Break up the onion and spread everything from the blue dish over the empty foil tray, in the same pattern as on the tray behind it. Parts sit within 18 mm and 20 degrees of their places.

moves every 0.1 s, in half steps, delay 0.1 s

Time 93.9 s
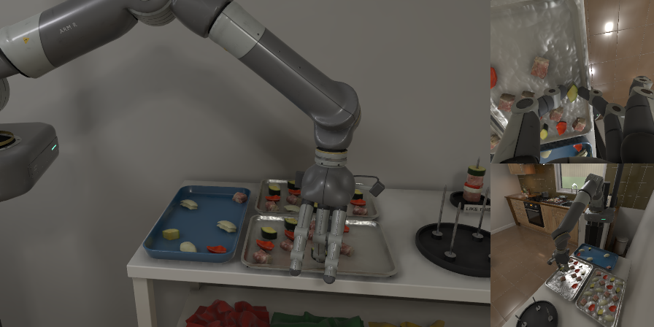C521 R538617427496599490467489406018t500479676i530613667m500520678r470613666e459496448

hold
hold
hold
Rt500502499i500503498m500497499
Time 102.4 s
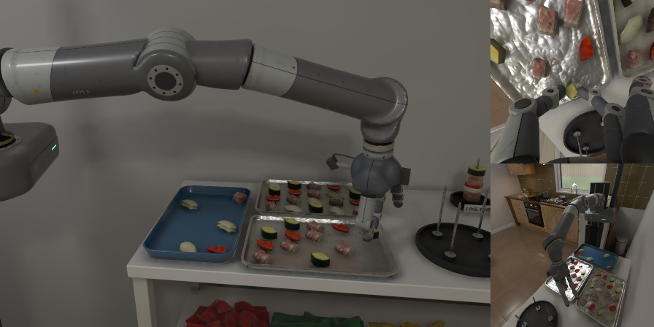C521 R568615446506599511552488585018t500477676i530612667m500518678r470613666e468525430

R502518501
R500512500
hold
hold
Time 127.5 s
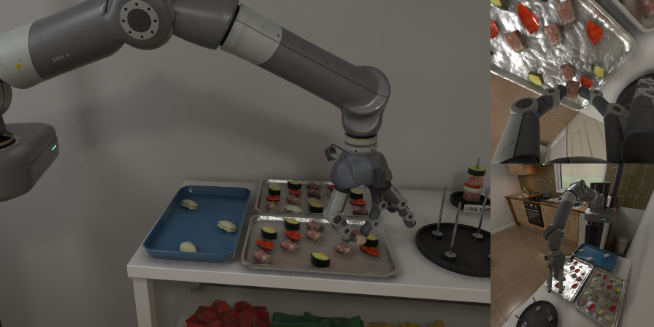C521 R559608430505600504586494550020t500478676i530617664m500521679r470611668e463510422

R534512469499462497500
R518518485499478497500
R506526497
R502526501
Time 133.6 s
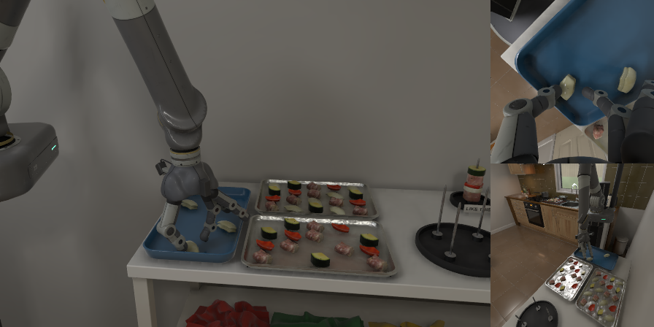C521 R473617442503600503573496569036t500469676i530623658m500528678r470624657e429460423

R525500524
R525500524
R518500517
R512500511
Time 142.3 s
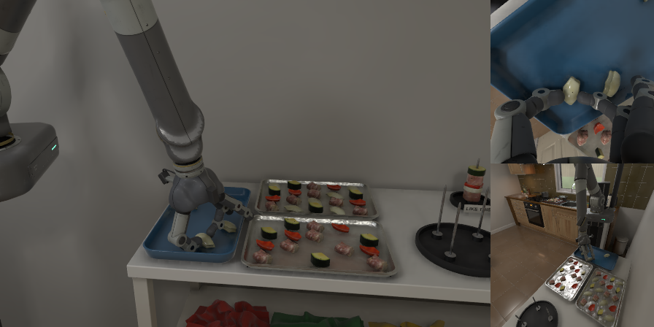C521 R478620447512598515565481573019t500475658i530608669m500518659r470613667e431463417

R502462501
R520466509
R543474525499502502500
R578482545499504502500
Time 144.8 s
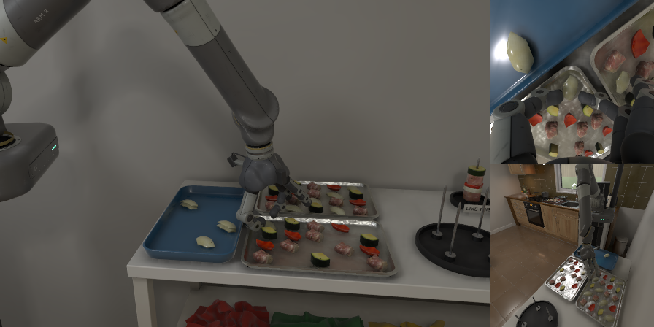C521 R513620466512599512570483569025t500473658i530609669m500521660r470612667e447477427

R500498500t500501500i500513491r500510492
R500488500i500509492r500508493
R500476500i500506495r500506495
R500468500
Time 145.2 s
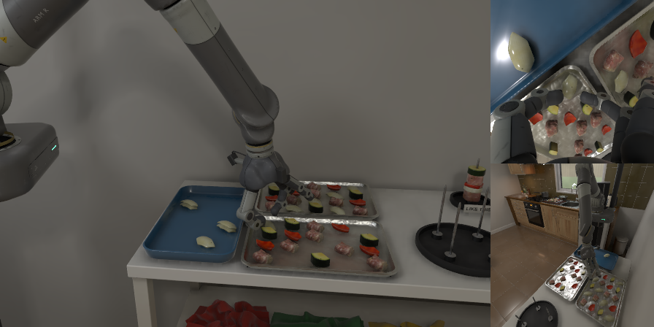C521 R513617466512598512570483569027t500474658i530622659m500524660r470623659e446476427

R498466499500504500500r500502498
R496474500500516500500i500500499
R488484500500534500500
R481490501500560500500i500501499r500503497
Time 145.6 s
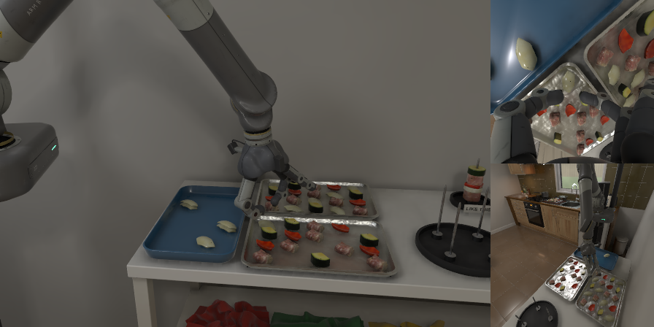C521 R512612466514598511579482559027t500474658i530622660m500524660r470621660e442471430

R475492499500580500500i500503497
R470492499498590499500i500503497
R471494497498594499500i500505496r500505496
R471496497498594499500i500503497
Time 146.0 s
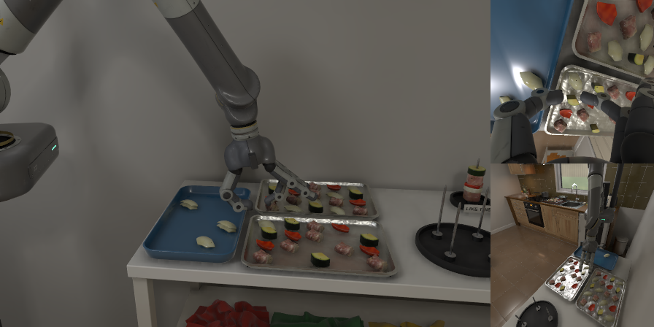C521 R506610465518598500598482497027t500474658i530620661m500524660r470622659e435465447

R471498497499594502500r500503497
R469500498499594502500i500504496r500500499
R470502499498594499500i500503497
R470504499497594501500
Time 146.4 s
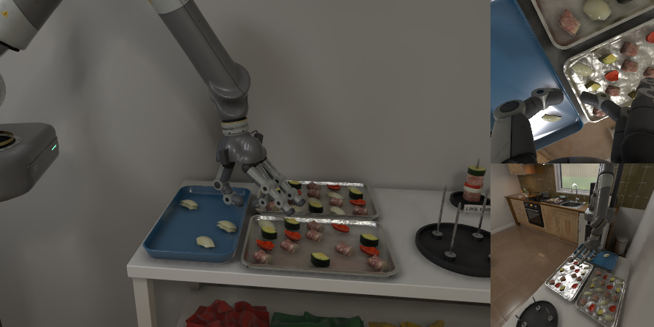C521 R500610464513598488571482432027t500474658i530620661m500524660r470624657e430464463

R470504499497594501500r500501500e491514552
R471506497497594501500i500503497r500500501
R470508496497592501500r500500501
R470510499497592501500i500503497
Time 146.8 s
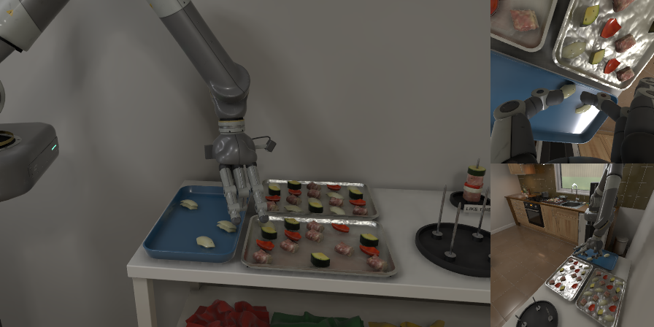C521 R493611464501598482508482402027t500474658i530619662m500524660r470625656e428468474

R473512498500590500500i500506494
R479514497500570500500
R486512496499544502500
R493508500499520502500
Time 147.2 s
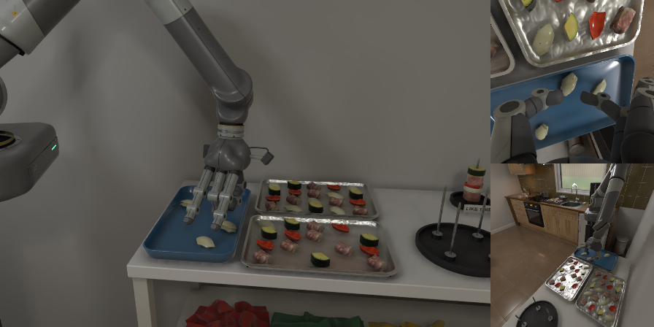C521 R488614464491598483457481412027t500474658i530619662m500524660r470623658e429471479

hold
R500500500i500506495
Ri500503497
R500500500t500497500i500503497m500504500
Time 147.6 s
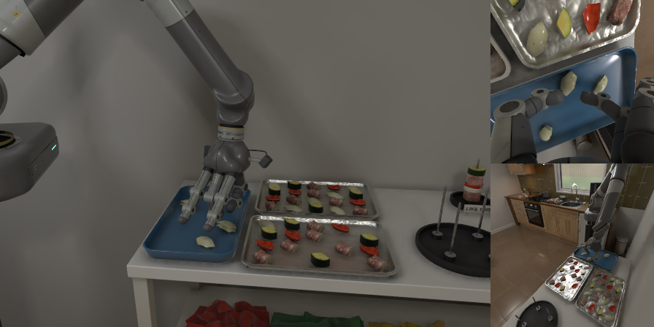C521 R488614464491598483455481413027t500474658i530622660m500524660r470623658e429472479

R501512498i500503497
R500524496t500497500
R499528497
R498524499
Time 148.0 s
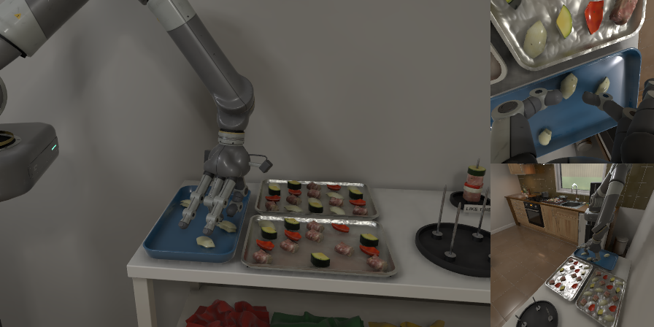C521 R488619463491598483455480413033t500471658i530624657m500527660r470623658e432474480

R500520500501502498500
R500514500
R498508499500500500500
hold
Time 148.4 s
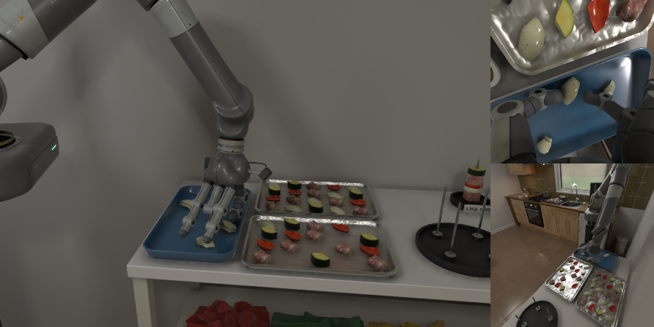C521 R487622463491598483454481413034t500471658i530624657m500527660r470623658e433476481

hold
hold
hold
Rt500505500m500497500
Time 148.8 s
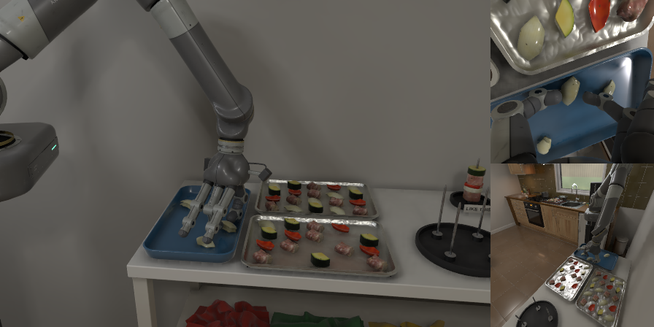C521 R487622463491598483454481413034t500471658i530624657m500527660r470623658e433476481

Rt500507500m500495500
Rt500506500
Rm500495500
Rt500502500m500495500
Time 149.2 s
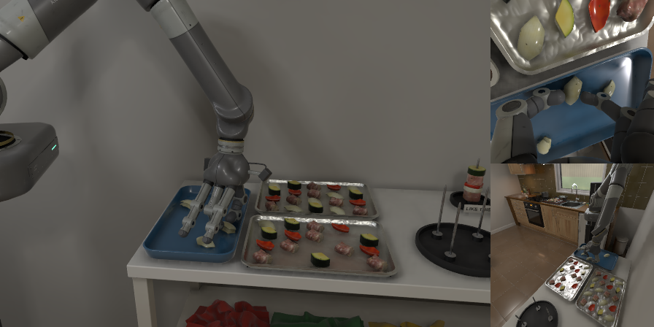C521 R487622463491598483454481413023t500477658i530624657m500523660r470623658e433476481

Rt500502500
Rt500498500m500499500
Rt500500499i500497503m500498499r500499500
Ri500493506r500496503
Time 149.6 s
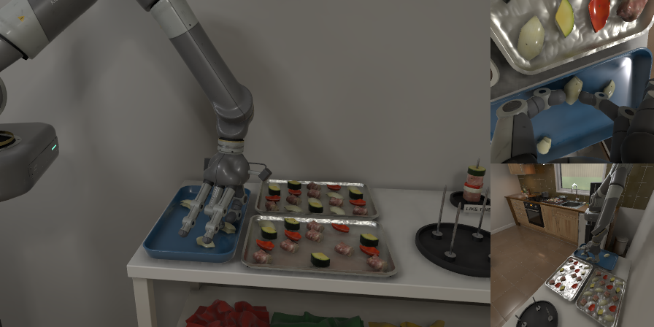C521 R487622463491598483454481413021t500476658i530624657m500520660r470623659e433476481

Rt500502499m500496499r500495504
Ri500493505r500498502
Ri500493505r500500499
Rt500503499i500493505r500501499
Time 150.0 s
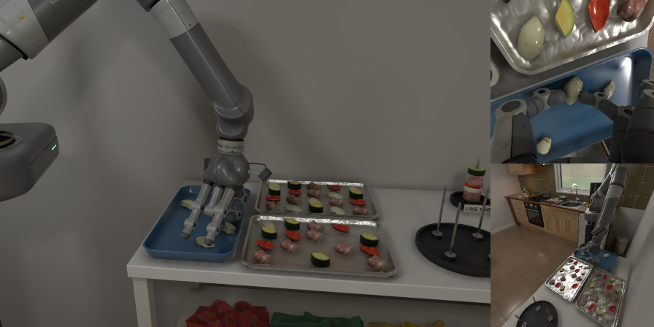C521 R487622463491598483454481413020t500476658i530615664m500519660r470615666e433476481

Ri500493505
R500490500
R500480500
R500468500
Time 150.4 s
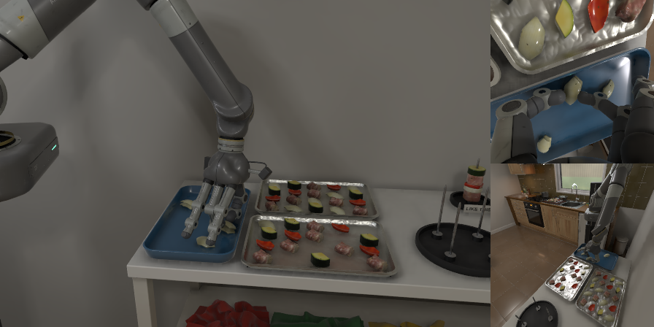C521 R487620463491598483454481413019t500477658i530609669m500519660r470612668e432475480

R503462499500498500500
R516468500500484500500
R533480498500468500500
R560488496497442501500
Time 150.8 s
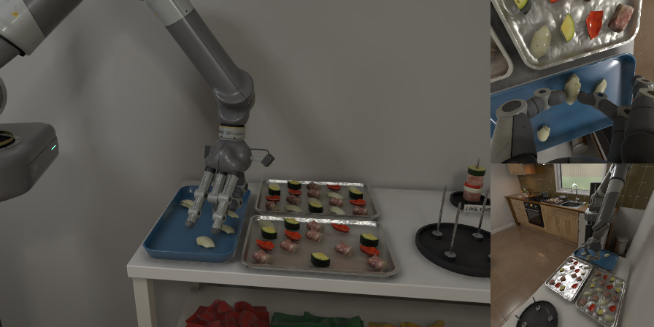C521 R491613463493598482466481408019t500477658i530609669m500519660r470612668e430472478

R582492494497418501500
R593492496500408500500
R594494494498406499500
R595496492499406497500
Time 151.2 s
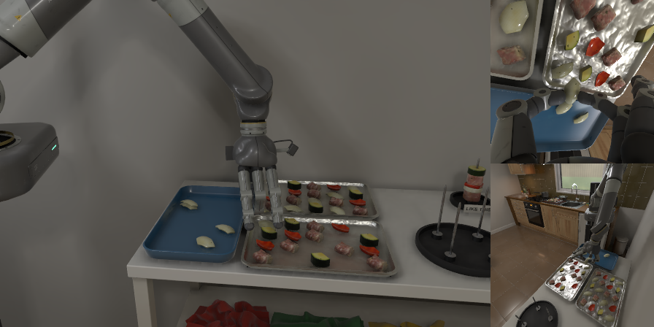C521 R511611462506598480531479407019t500477658i530609669m500519660r470612668e437474472

R594498494499406497500
R594498494499406497500
R594498494501406498500
R591500495501410498500e546528413
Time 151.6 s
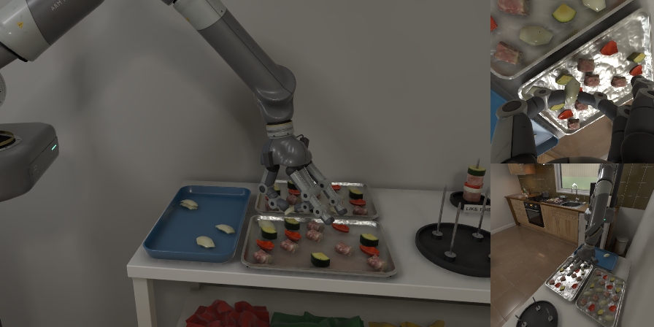C521 R532611461518598489585479451018t500477658i530609669m500519660r470612668e446478458

R586502495502416497500
R579504495502420497500
R576504496502422497500
R575504495504424498500
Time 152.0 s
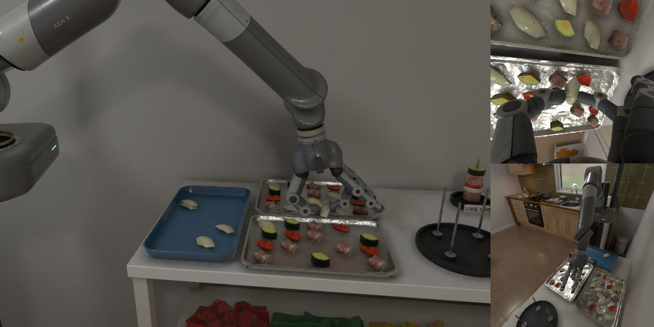C521 R550612460522597502597478511018t500477658i530609669m500519660r470612668e455488441

R570506494504430498500e538572430
R568508495502434497500e537582448
R562510497501440498500
R547510499503454499500
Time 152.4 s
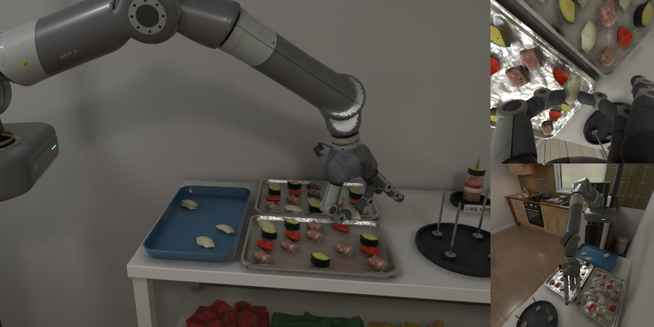C521 R565613459519597513579477557018t500477658i530609669m500519660r470612668e463506430

R532514500503468499500
R515522497501484498500
R503528499
R500526500
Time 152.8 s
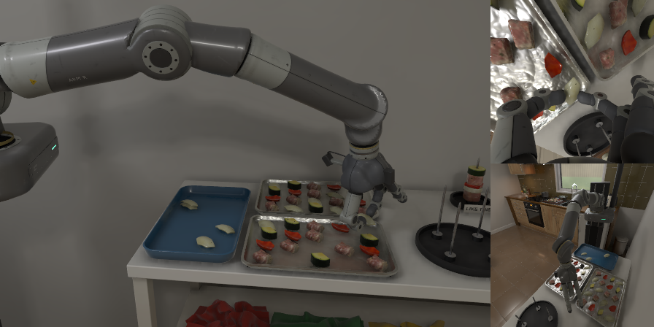C521 R569618459516597517569476568018t500477658i530609669m500519660r470612668e466517430

R500522500
R500518500
R500510500
R500504500
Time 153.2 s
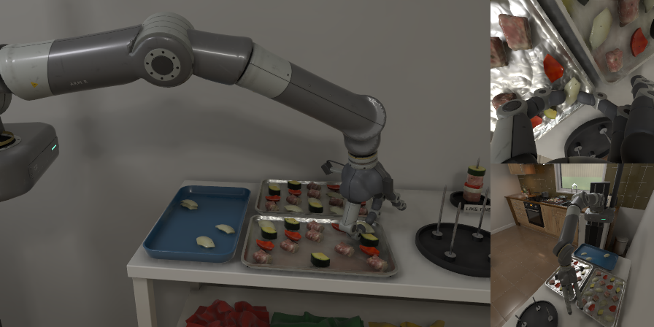C521 R569622458517597517570476568018t500477658i530609669m500519660r470612668e467519430

hold
hold
R500498500
Rt500501500m500499500r500502499
R500498500t500499500m500501500r500501500
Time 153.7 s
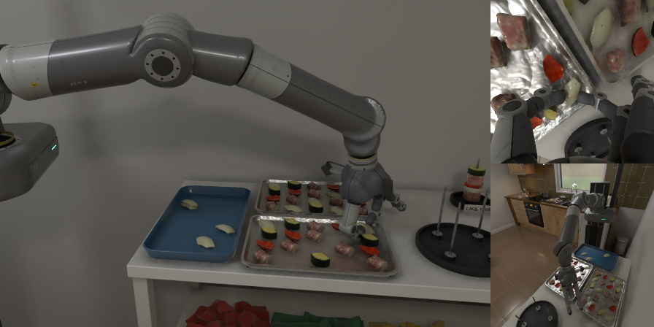C521 R569622458517597517570476568018t500477658i530609669m500519660r470612668e467519430

Rt500498500m500502500
Rt500496500m500503500
Rt500497500i500502499m500504500r500501499
Ri500509494r500507494
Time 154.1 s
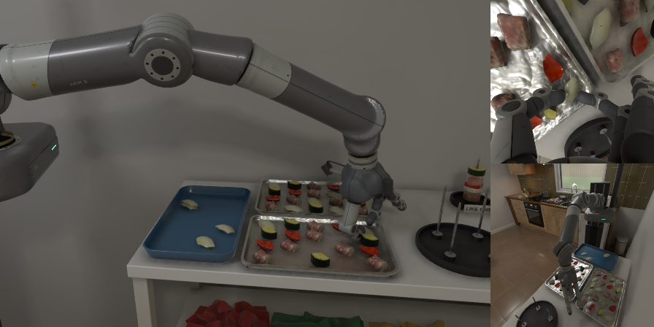C521 R569621459517597517570476568023t500475658i530609669m500521660r470612668e467519430

Ri500512491r500506495
R500498500i500511491
R500488500i500508493m500501500r500513489
R500476500
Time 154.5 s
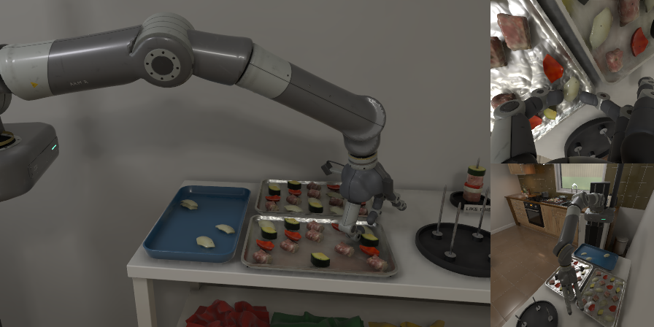C521 R569621459517597517570476568026t500474658i530620661m500523660r470612667e466518430

R500466500r500510492
R495466501500502500500t500501500i500502499r500506494
R477474508500516500500r500505496
R457482514500534500500
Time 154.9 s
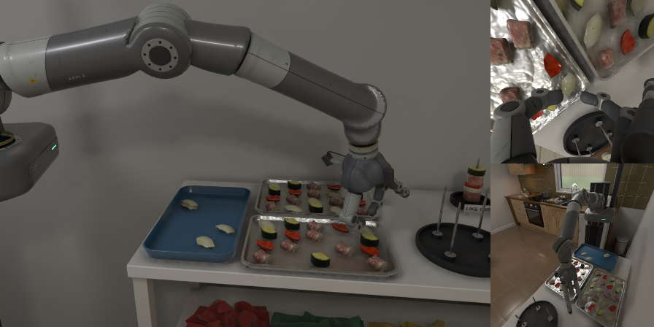C521 R568614459518597517571476566027t500474658i530624657m500524660r470622659e465510430

R436488523499548502500e468406532
R422492527499558502500e458400568
R418492526499564502500e453408586
R414492524499568502500
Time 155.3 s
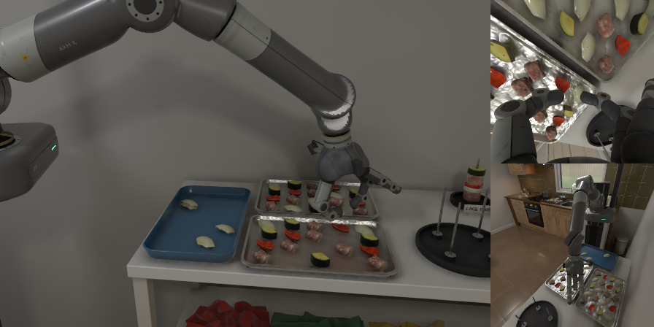C521 R554612464522597509591476534026t500474658i530625657m500524660r470625656e456489442

R411494527498570503500
R406498531498572503500
R401498535498576503500
R397498535500580504500
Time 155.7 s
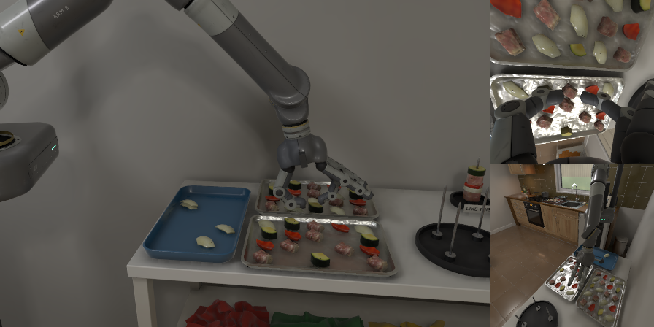C521 R534611470523597496595477481026t500474658i530625657m500524660r470625656e444477462

R391500536500584504500
R388502537498588503500
R382502540498590503500
R378504543501594503500
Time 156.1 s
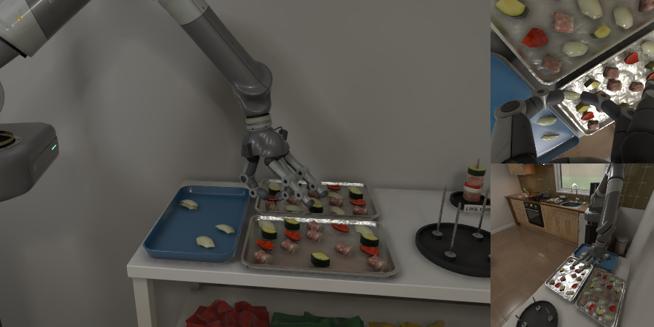C521 R510610477515598485563479426026t500474658i530625657m500524660r470625656e429472481

R374506542501596503500
R374508542500598504500
R373508544500598504500
R373512544501596503500
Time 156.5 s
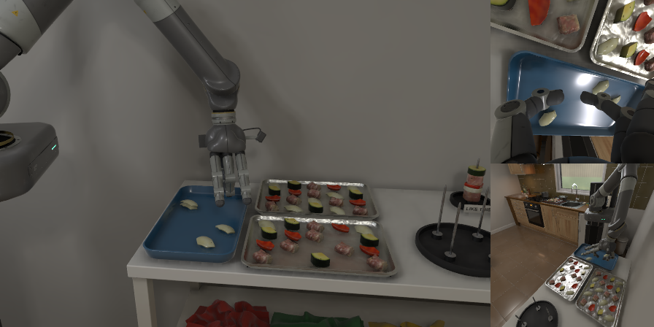C521 R482611486500598481495481402026t500474658i530625657m500524660r470625656e414470493

R395514534501580503500
R431512523501552503500
R464510514500528504500
R487506506
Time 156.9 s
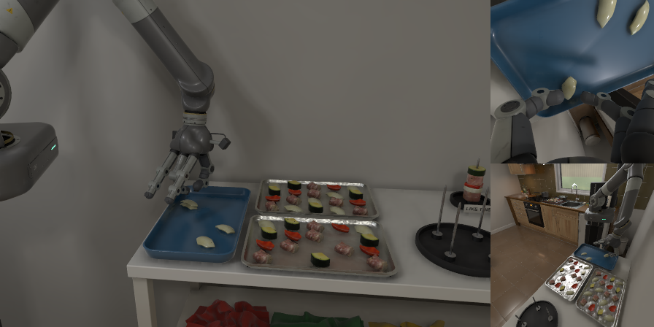C521 R462614493491598484447482417026t500474658i530625657m500524660r470625656e406470498

hold
hold
R500502500t500499500m500501500
R501514498500498500500t500496500m500504500
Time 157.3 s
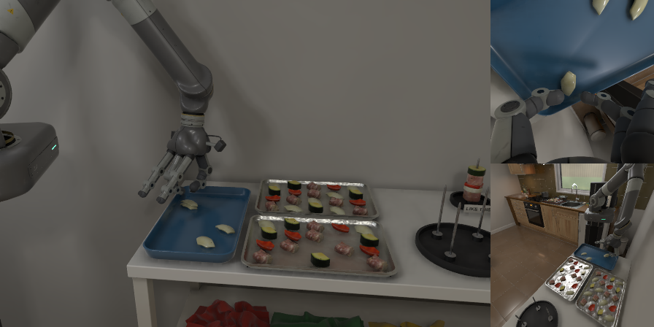C521 R462614493489598484445481418026t500474658i530625657m500524660r470625656e406471499

R502526497
R501528498
R500524500
R498520499
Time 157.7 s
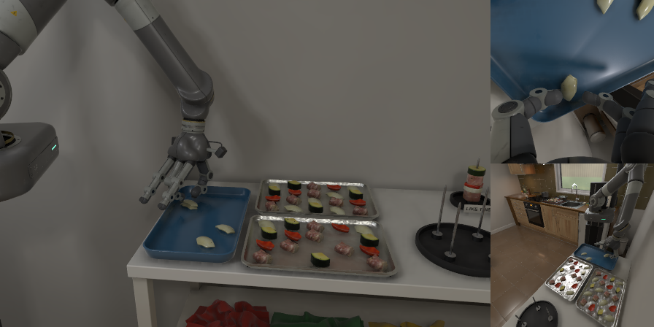C521 R462619493489598484446481418034t500471658i530625657m500528660r470625656e409474501

R500514500
R500508500
hold
hold
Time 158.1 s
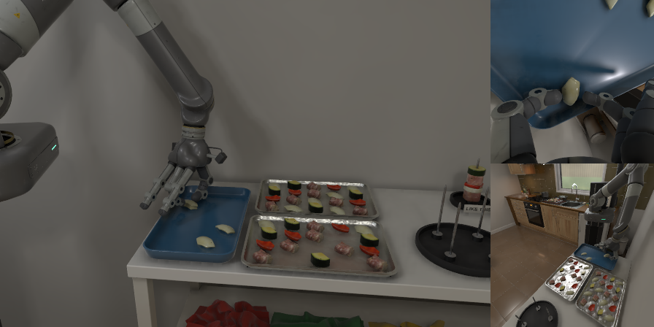C521 R462622493489598484446481418034t500470658i530625657m500528660r470625656e410475501

hold
Rt500507500m500495500
hold
Rm500495500
Rm500495500
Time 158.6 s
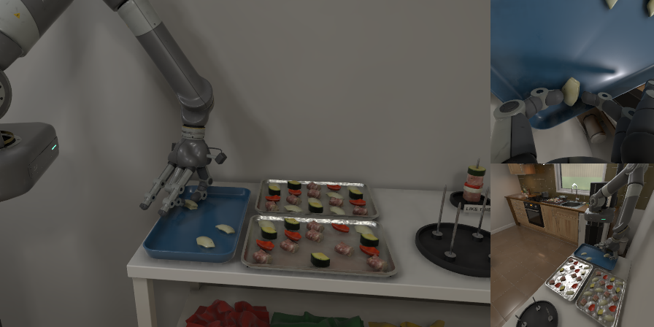C521 R462622493489598484446481418025t500475658i530625657m500524660r470625656e410475501

Rt500502500m500495500
Rt500502500m500495500
Rt500499499i500499501m500499499r500498501
Rt500500498i500495504m500498498r500494505
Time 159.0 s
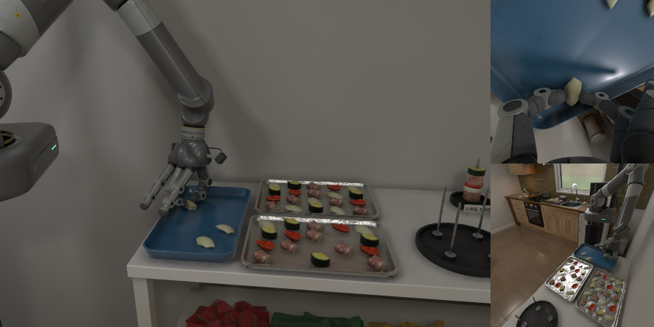C521 R462622493489598484446481418020t500477659i530625657m500520661r470625657e410475501

Rt500502498i500493506m500496498r500493506
Ri500493506r500493506
Ri500492506m500497500r500492506
Rt500503499r500492505
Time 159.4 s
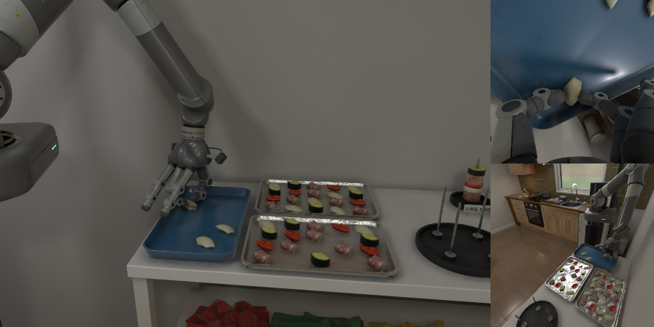C521 R462622493489598484446481418020t500476658i530618663m500519659r470617663e410475501

Rr500493504
Ri500496503r500495503
Ri500496503r500497502
R500494500
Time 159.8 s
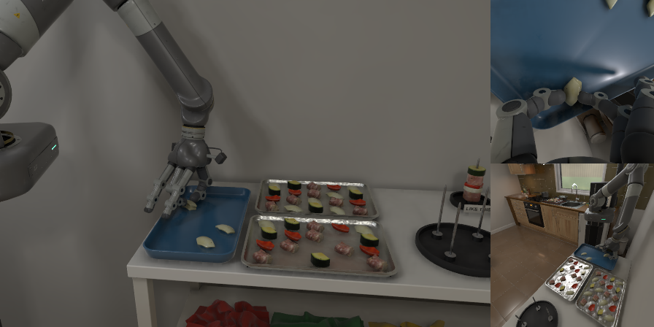C521 R462622493489598484446481418019t500477658i530612667m500519660r470609668e410475501

R500484500
R500472500
R500462500
R510466494500490500500
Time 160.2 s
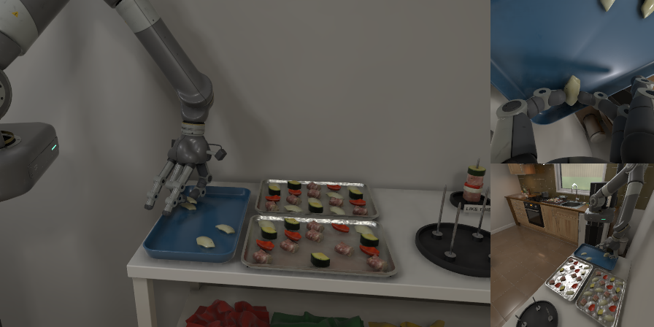C521 R462617493489598484446481418019t500477658i530609669m500519660r470608669e407472499

R527476486500474500500
R555486472500452500500
R586490460500426500500
R602492451499410502500
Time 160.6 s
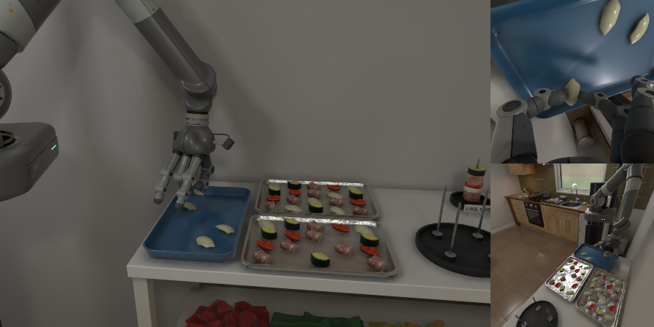C521 R471613489494598482471481406019t500477658i530609669m500519660r470608669e412470494

R606492448500406500500
R606494448501406498500
R605496450499406497500
R602498451499408497500
